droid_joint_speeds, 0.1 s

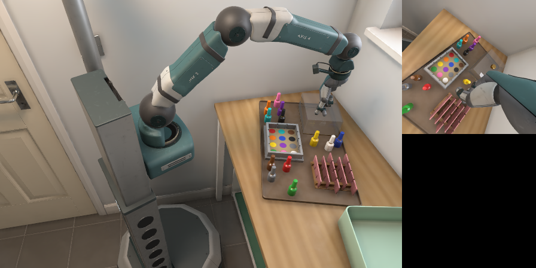R joints 23 36 75 66 -77, 570 -252 239, -31 -51 -81, 51 63 -59, 0, tips 45 54 115, 21 48 122, 5 40 64. Torso joints 668. Base. Camera -179 -677 908, 36 61 -71, 85 -52 -2

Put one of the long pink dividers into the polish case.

[0.24, 0.57, -0.66, 0.03, -0.01, 1.00, 0.000, 0.000, 0.000, 0.000, 0.000, 0.000, 0.000, 0.000, 0.000, 0.000, 0.000, 0.000, 0.00]
